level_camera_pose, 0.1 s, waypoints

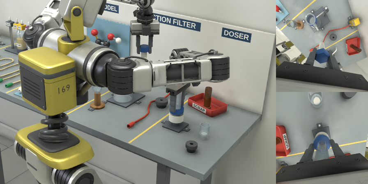R 175 791 1529, 0 100 0, -57 0 -82, 54. L 41 611 1664, 1 100 0, 99 -1 15, 36. Base. Camera 884, 1 43 90, 100 -3 0
R544698632500600500443500418054 L510653666501600500599499515036 B500500500

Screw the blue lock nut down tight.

R544698632500600500404500473043 L510653666501600500599499515000 B499500500
